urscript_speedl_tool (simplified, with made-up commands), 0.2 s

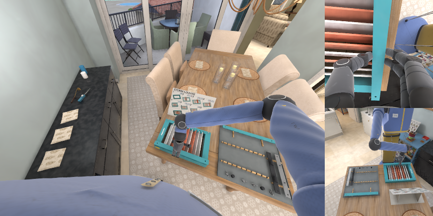R 116 883 313, 3 100 -2, -36 0 -93, 28, tips 0 -27 176, 15 24 178, -15 24 178. Base. Camera 975, 0 76 65, 100 0 0

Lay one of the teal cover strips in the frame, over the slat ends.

speedl(in_tool([0.007, 0.001, 0.003, 0.00, 0.00, 0.00]), a=5)
rq_move(233)
set_thumb([0.000, 0.000, 0.000])
set_index([0.000, 0.000, 0.000])
set_middle([0.000, 0.000, 0.000])
set_base([0.000, 0.000, 0.00])
